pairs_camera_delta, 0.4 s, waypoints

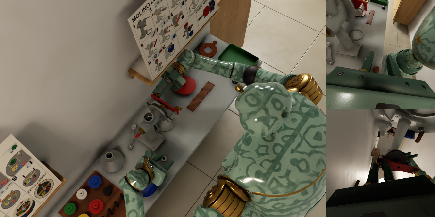R -23 -63 1588, -61 72 -33, 73 68 12, 15. L 10 197 1465, 54 -27 80, 78 53 -34, 37. Base. Camera 2315, -7 -47 -88

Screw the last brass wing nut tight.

R: position x=+0 y=+0 z=+0 rotation rx=-20.9 ry=+23.7 rz=-11.1 grip=-15 | L: position x=+0 y=+0 z=+0 | base forward=+0 left=+0 turn_left=+0.0
